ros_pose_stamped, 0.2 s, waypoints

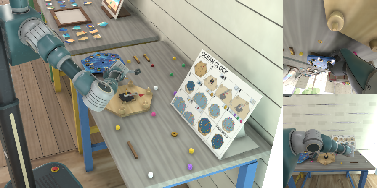R 457 -63 63, 41 91 6, -16 14 -98, 0, tips 18 54 118, 21 99 126, 6 40 64, -12 105 122, -21 38 54. Base. Camera -460 -1565 1049, 50 67 -55, 81 -59 0
pose: {position: {x: 0.4568, y: -0.0627, z: 0.0630}, orientation: {x: -0.652, y: 0.213, z: -0.080, w: 0.723}}
gripper: {position: 0.0004}
thumb: {thumb_x: 0.0183, thumb_y: 0.0541, thumb_z: 0.1182}
index: {index_x: 0.0207, index_y: 0.0988, index_z: 0.1255}
middle: {middle_x: 0.0056, middle_y: 0.0400, middle_z: 0.0638}
ring: {ring_x: -0.0124, ring_y: 0.1054, ring_z: 0.1216}
little: {little_x: -0.0206, little_y: 0.0380, little_z: 0.0545}
base: {forward: 0.0000, left: 0.0000, turn_left: 0.000}

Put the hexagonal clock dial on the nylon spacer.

pose: {position: {x: 0.4635, y: -0.0494, z: 0.0634}, orientation: {x: -0.652, y: 0.213, z: -0.081, w: 0.723}}
gripper: {position: 0.0000}
thumb: {thumb_x: 0.0184, thumb_y: 0.0547, thumb_z: 0.1176}
index: {index_x: 0.0206, index_y: 0.0983, index_z: 0.1256}
middle: {middle_x: 0.0054, middle_y: 0.0404, middle_z: 0.0640}
ring: {ring_x: -0.0125, ring_y: 0.1050, ring_z: 0.1215}
little: {little_x: -0.0205, little_y: 0.0380, little_z: 0.0544}
base: {forward: 0.0000, left: -0.0001, turn_left: 0.000}
